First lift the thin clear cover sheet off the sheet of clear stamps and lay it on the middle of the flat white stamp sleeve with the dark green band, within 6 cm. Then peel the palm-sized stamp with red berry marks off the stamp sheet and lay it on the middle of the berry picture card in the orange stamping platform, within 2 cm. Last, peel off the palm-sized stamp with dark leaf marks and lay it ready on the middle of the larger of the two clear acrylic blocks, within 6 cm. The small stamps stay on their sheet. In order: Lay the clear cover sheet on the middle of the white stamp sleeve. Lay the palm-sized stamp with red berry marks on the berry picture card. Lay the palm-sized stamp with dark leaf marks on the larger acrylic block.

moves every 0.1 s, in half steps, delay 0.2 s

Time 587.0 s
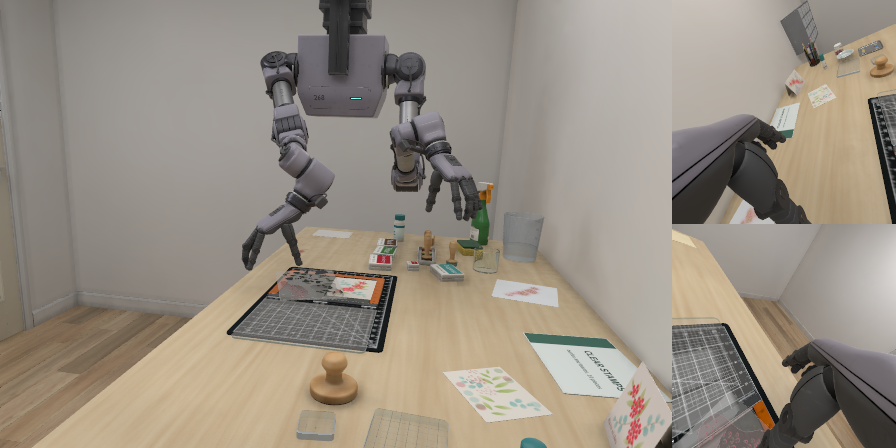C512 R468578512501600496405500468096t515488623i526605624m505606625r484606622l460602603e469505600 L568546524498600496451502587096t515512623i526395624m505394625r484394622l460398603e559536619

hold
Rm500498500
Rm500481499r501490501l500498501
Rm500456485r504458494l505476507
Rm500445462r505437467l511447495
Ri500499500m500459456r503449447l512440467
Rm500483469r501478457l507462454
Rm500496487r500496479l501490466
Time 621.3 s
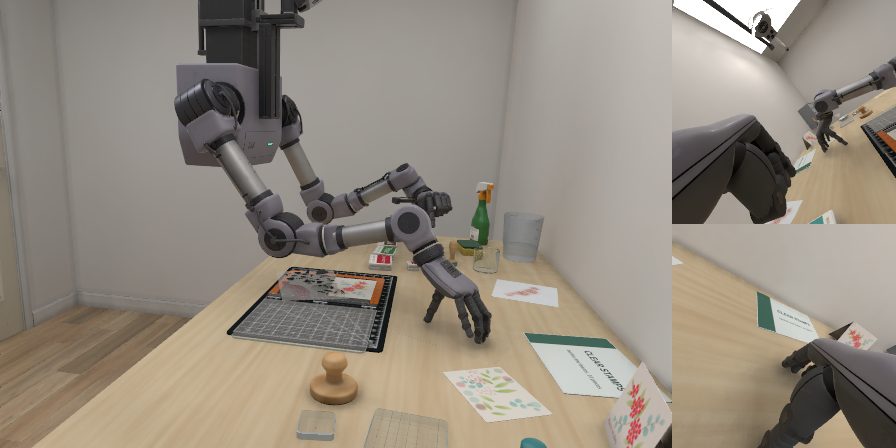C512 R565595470501600499579499439096t515488623i526604625m505606625r484607622l461599605e472562517 L573564572511571430488571570000t521456581i520454624m505456575r489460566l473462560e493568643

hold
hold
Rt500502501i500498501m500497501r500498500l501497501
R500506500500500500500t500505502i499495501m500493501r500495500l501494503
R498508501t500508501i499492500m500490500r501492500l502493503
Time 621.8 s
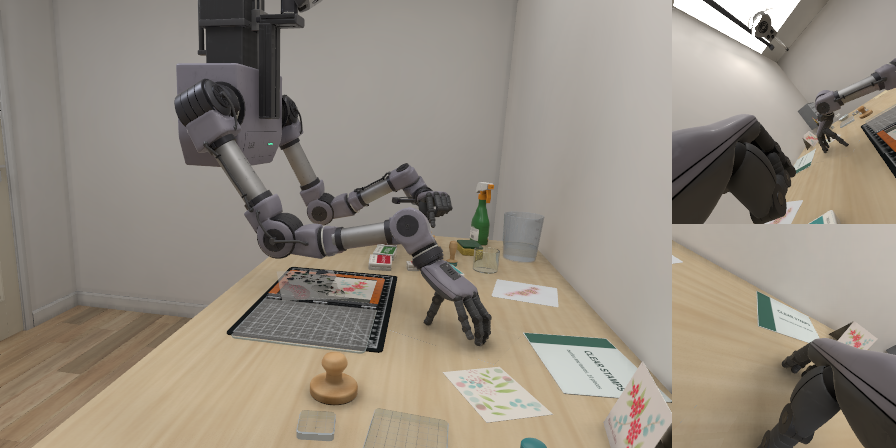C512 R565596470502600499579498439096t515487623i526604625m505606625r484607622l461598605e472563518 L573564572511571430488571570000t521456581i520454624m505456575r489460566l473462560e493568643

R498508501500500500500t500511501i499490500m500487500r501490500l501493502
Rt500512501i499490499m500487500r501489500l502492501
Rt501514502i499490500m500487501r501489500l501493501
R498510501t501515501i499490500m500489501r501490500l501496500
Rt501515500i500495500m500495500r500495500
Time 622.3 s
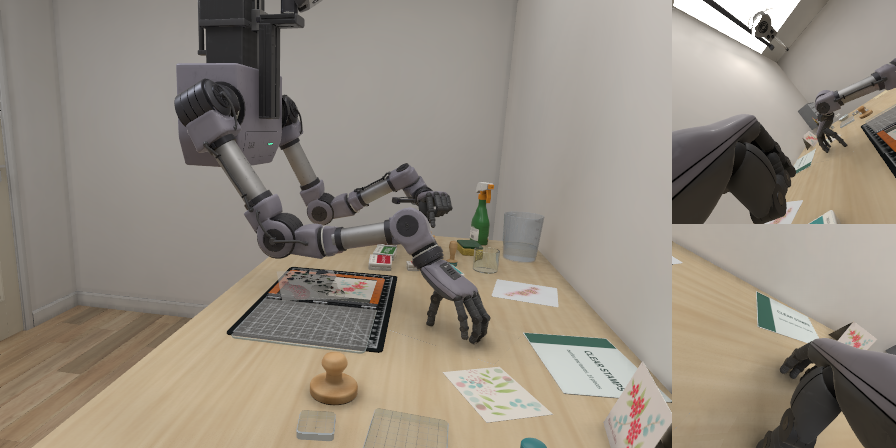C512 R565596470502600499579497439083t514494624i524590625m505593625r485592622l464585609e472563518 L573564572511571430488571570000t521456581i520454624m505456575r489460566l473462560e493568643

R496510502t501515501i500496500m500495500r500495500
R496510502t500507501i500499500m500499500
R498508501t501515501i499492500m500496500
Rt501528498i499487498m500493499
Rt502538495i499483497m500490498r500499500
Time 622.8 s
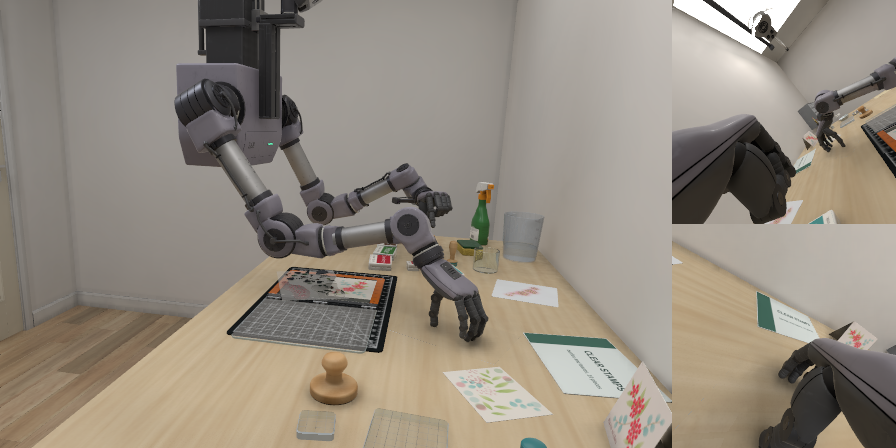C512 R565595470502600499579498439068t515501624i524582625m505585625r486583622l465582609e472562517 L573564572511571430488571570000t521456581i520454624m505456575r489460566l473462560e493568643

R498508501t503535494i499489498m500490499
Rt500490501i501512502m500503501
R500498500500500500500t499476504m500507502
Rt499477503i501516502m500509502
Rt499485501m500503500
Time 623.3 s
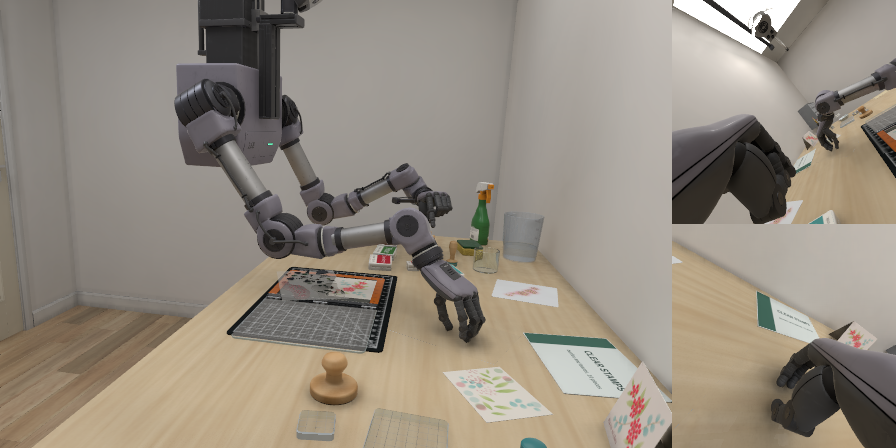C512 R565596469502600499579497439032t516528622i523572625m505577625r486582622l465582609e472563518 L573564572511571430488571570000t521456581i520454624m505456575r489460566l473462560e493568643

Rt499491500i500501500
Rm500499500
R498504501501500502500
R500506500506500508500
R500506500510500513500t500499500
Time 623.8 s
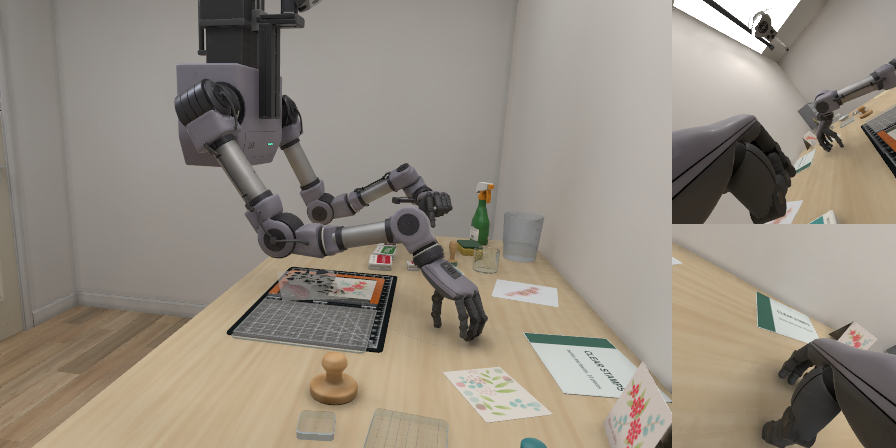C512 R565595469502600499579498439059t515508624i524582626m505582625r486582622l465582609e472562517 L573564572511571430488571570000t521456581i520454624m505456575r489460566l473462560e493568643

Rt500502500
R499510503t500504500
R499510503t500504500i500501500
R503510501
R505510498
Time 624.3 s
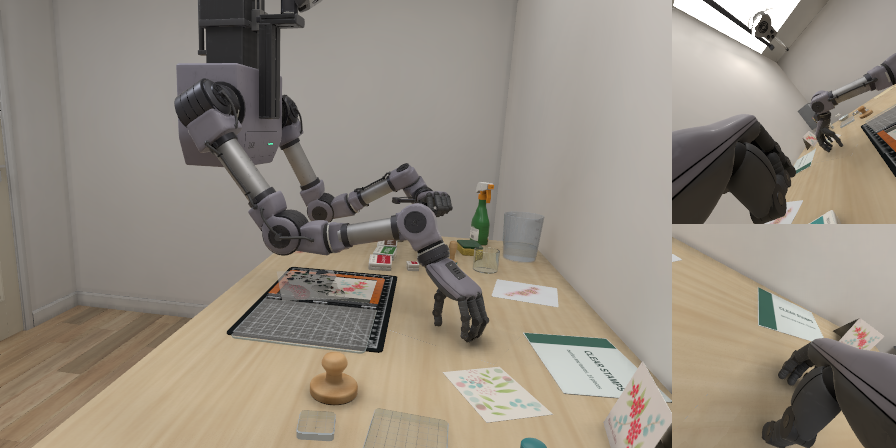C512 R565595469496600503579505439057t515509624i524581625m505581625r486582622l465582609e475560516 L573564572511571430488571570000t521456581i520454624m505456575r489460566l473462560e493568643

R507510497i500503500
R509510496m500503501
R511508495i501506500
R511508495i501506500m500504501
R511510495i501506501m500505501
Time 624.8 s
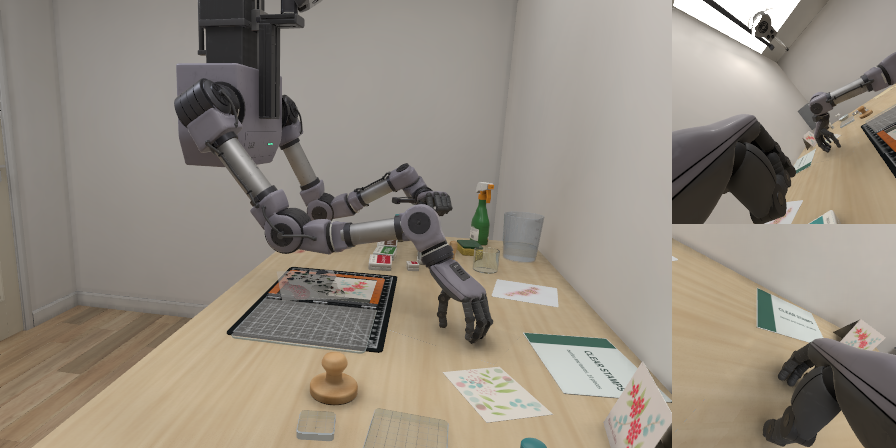C512 R567595468496600503579505439053t515511624i523578625m505579625r486582622l465582609e476559515 L573564572511571430488571570000t521456581i520454624m505456575r489460566l473462560e493568643

hold
Ri500505501m500506501
R498510501
R498510501502500504500i501506500
hold
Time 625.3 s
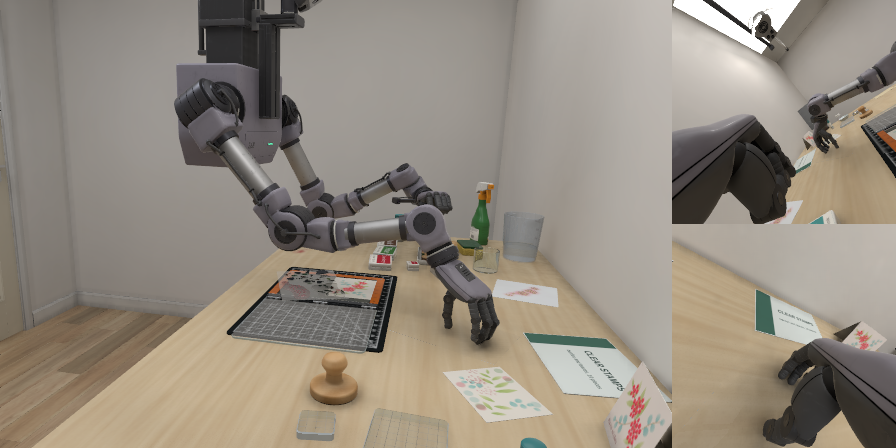C512 R569595467497600503579505439055t515511624i524580626m505582625r486582622l465582609e478557514 L573564572511571430488571570000t521456581i520454624m505456575r489460566l473462560e493568643

Rt500498500i501509500m500505501r500502500l500502500
R498508501t500495500i501513500m500509501r499506500l499505500
R498506501t500492500i502516499m500514500r499509500l499507499
R500502500501500502500t500490500i502518498m500518500r499510500l498508498
R501500497t500489500i501513498m500521499r499510500l498508497
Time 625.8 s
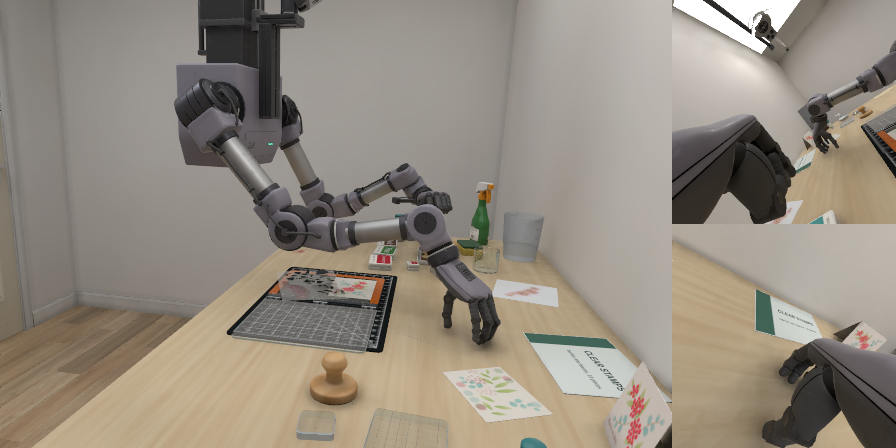C512 R569595467496600503579505439065t515508624i524589626m505585625r486586622l464586609e479557514 L573564572511571430488571570000t521456581i520454624m505456575r489460566l473462560e493568643

R505500496500500500500t500489500i500505500m500522498r499510500l498509497
R508500492499500498500t501489499m500520497r499511500l498509496
R509498492t501492498i500500501r499509500
R509496492498500496500i500502500m500496501l499504498
R509498492m500490503
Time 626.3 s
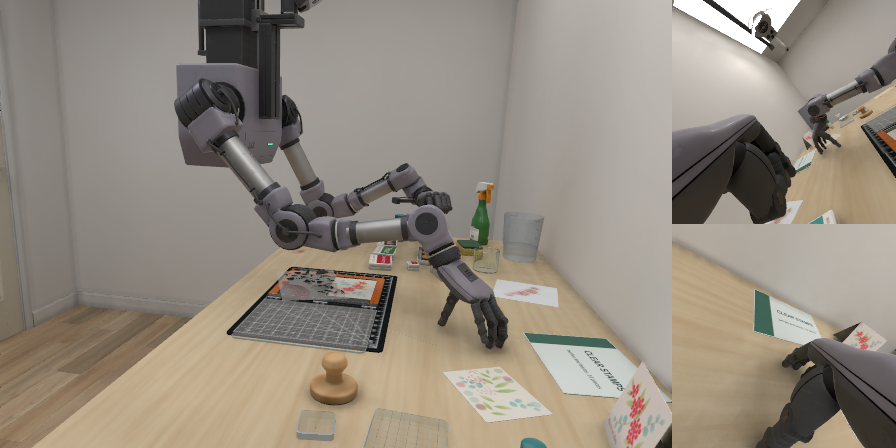C512 R570595466497600503579504439096t515491624i526604624m505616623r484603622l461600604e479556513 L573564572511571430488571570000t521456581i520454624m505456575r489460566l473462560e493568643

R509500490497500497500m500490502
R509500490497500497500m500495501
R509498492
R509500492498500496500
R509500492
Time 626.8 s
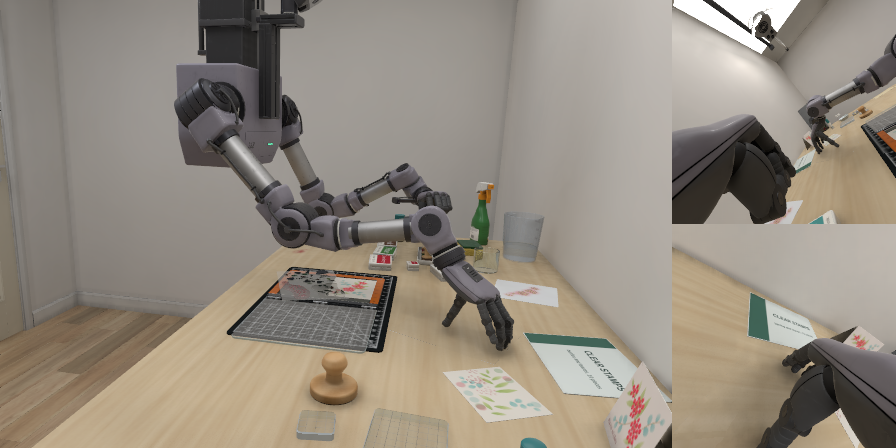C512 R573594463499600501579501439096t515488623i526606624m505607625r484607622l460602603e481555512 L573564572511571430488571570000t521456581i520454624m505456575r489460566l473462560e493568643

R506500493497500497500
R505498496
hold
R502500499
hold
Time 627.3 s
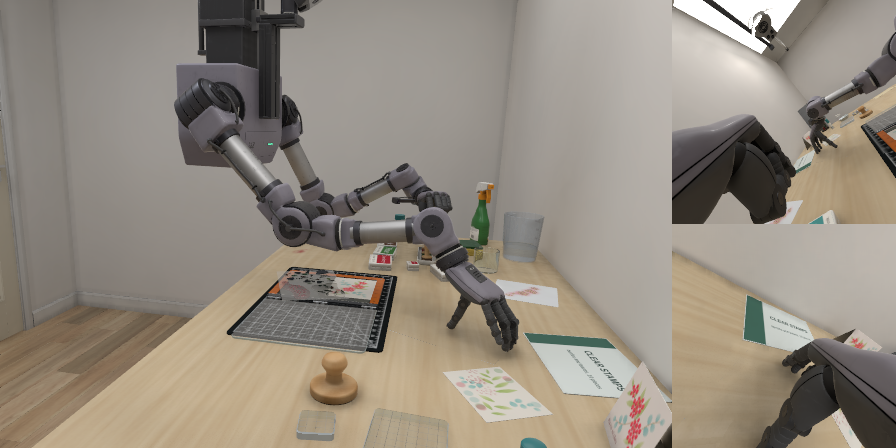C512 R575594462501600499579498439096t515488623i526606624m505607625r484607622l460602603e481554511 L573564572511571430488571570000t521456581i520454624m505456575r489460566l473462560e493568643

hold
R500502500
R500506500
R500508500
R500508500
R500508500
R500508500
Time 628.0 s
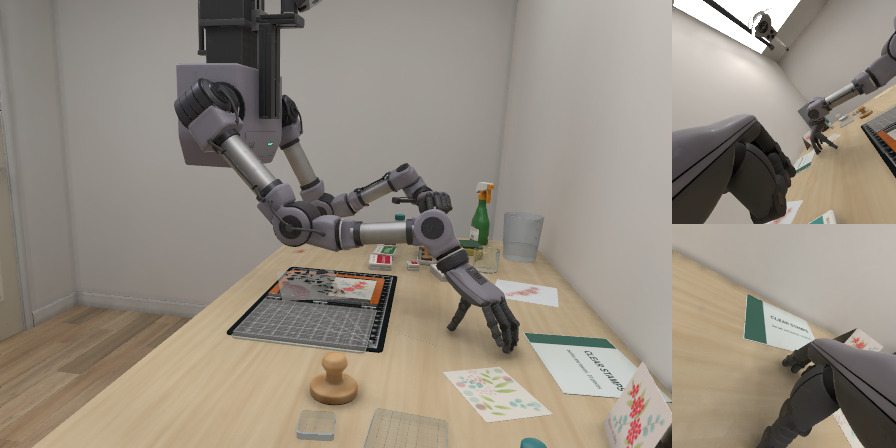C512 R575595462501600499579498439096t515488623i526606624m505607625r484607622l460602603e482554511 L573564572511571430488571570000t521456581i520454624m505456575r489460566l473462560e493568643

R500508500
R500510500
hold
hold
Rm500502501
Rt500502501
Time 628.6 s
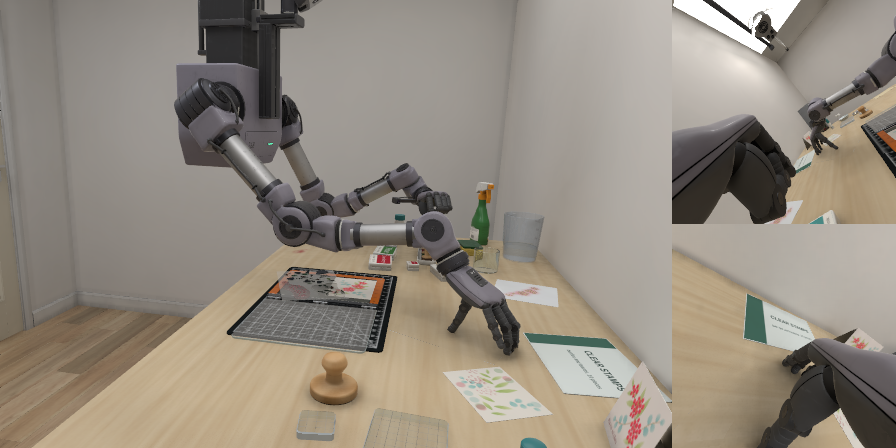C512 R575596461502600498579497439096t515487622i526606624m505605625r484607622l460602603e482554511 L573564572511571430488571570000t521456581i520454624m505456575r489460566l473462560e493568643

hold
Rt500508502i500497501m500497500r500497500l501498501
Rt500510502i499493501m500493500r501493500l501495503
Rt500509502i499491501m500490500r501491500l502493503
R496512502i499493500m500488500r501490500l501493503
Ri500495500m500494500r500496500l501494503
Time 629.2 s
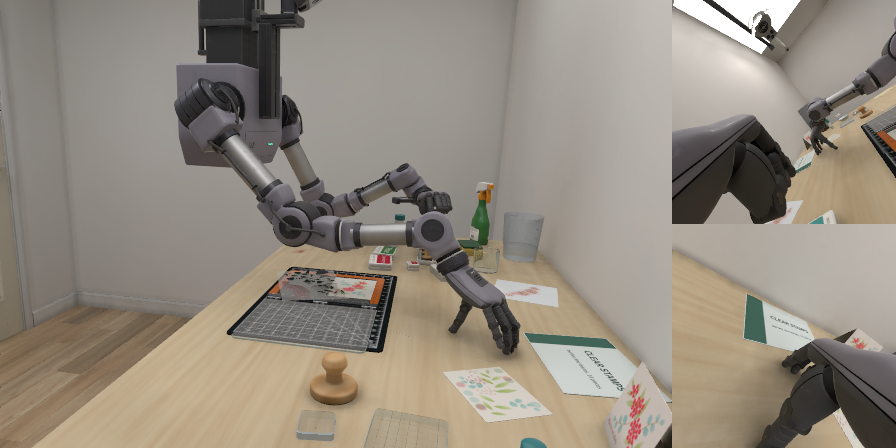C512 R576596461502600498579497439096t515490623i526602625m505604625r484603622l461600604e482554511 L573564572511571430488571570000t521456581i520454624m505456575r489460566l473462560e493568643

Rt500504501i500495500m500499501r500496500
hold
R495514504
Rt501511503i500495501m500495501r500498500l500499500
Rt501525504i499489501m500492500
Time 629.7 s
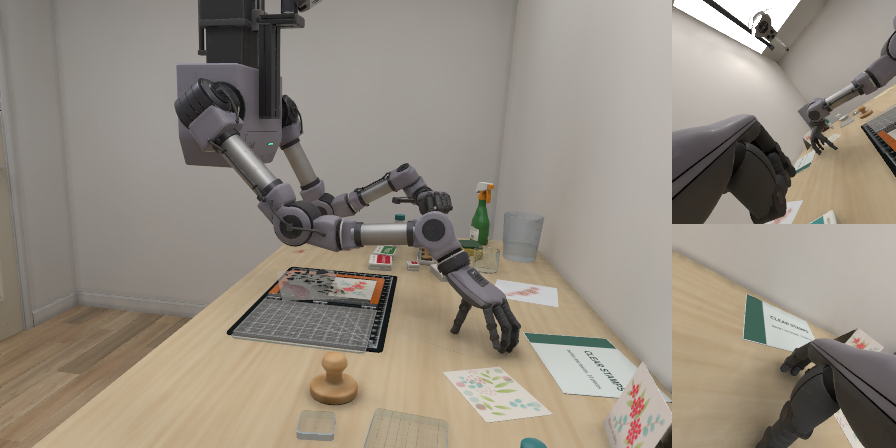C512 R576596461502600498579498439091t515491624i525593625m505601625r485593622l463592608e482554511 L573564572511571430488571570000t521456581i520454624m505456575r489460566l473462560e493568643

R495514502t501538503i499483500m500488500
Rm500489500
R495516502t502534498i499489499m500492500r500501500l500501500
R496514502t502497498i501514500m500502500l500499501
R496514502t502492496l500500501
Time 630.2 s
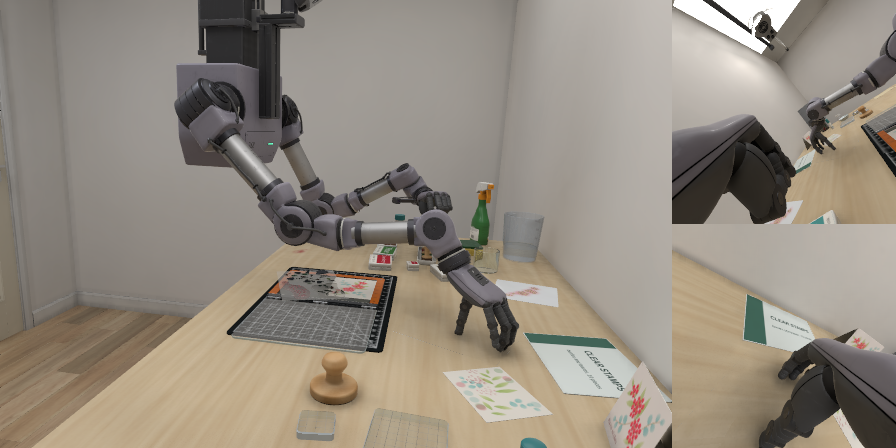C512 R576595461501600499579499439066t513504627i523578626m505591625r485592622l463591608e482553511 L573564572511571430488571570000t521456581i520454624m505456575r489460566l473462560e493568643

R498500501500500500500t502486496l500501500
Rt502487497
Rt501495500l500501500
Rt500501501
hold
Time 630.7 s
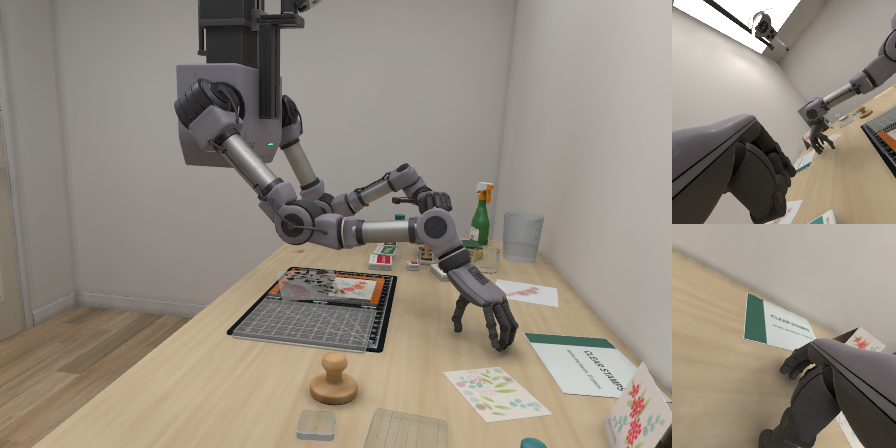C512 R575595462499600500579501439078t515499623i525592626m505593625r485592622l462592608e483553510 L573564572511571430488571570000t521456581i520454624m505456575r489460566l473462560e493568643

Rt499501501i500502500m500502500r500502500l500502499
R502498499t499496501i501506500m500505500r499506500l499504498
R504498498499500498500t500492500i501509500m500508500r499509500l498507497
R505496498t500491499m500510500r499509500l498509496
R505498496498500496500t500492498i501506499m500509500r499507500l498509496
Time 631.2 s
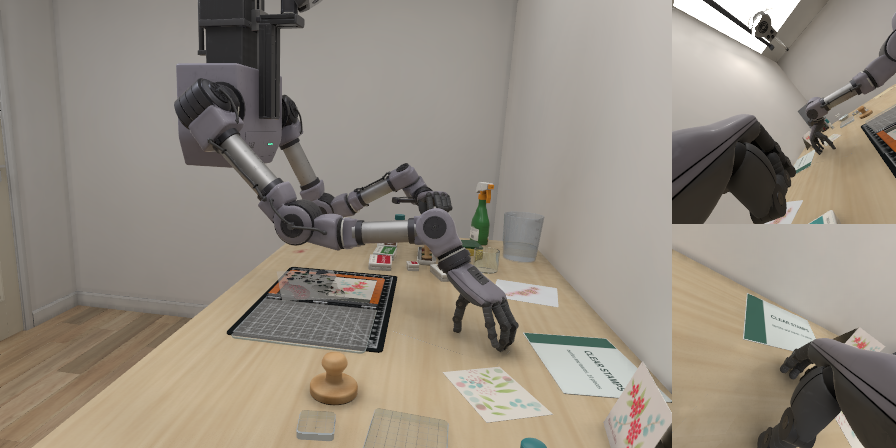C512 R575595461500600500579500439081t515498624i525594626m505595625r485595622l463592608e483553510 L573564572511571430488571570000t521456581i520454624m505456575r489460566l473462560e493568643

R505498496t500495499i500505499r500505500
R503502497497500499500
hold
R502504499499500498500
R500506500
